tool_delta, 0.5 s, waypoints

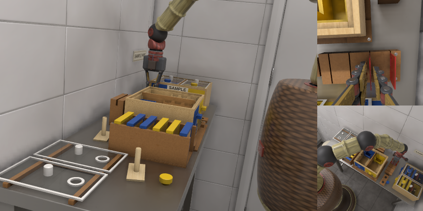R -3 286 1321, 0 100 -1, -97 0 26, 13. Base. Camera 349, 3 24 97, 99 -11 0

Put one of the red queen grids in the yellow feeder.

R500500500500500500487 B500500500
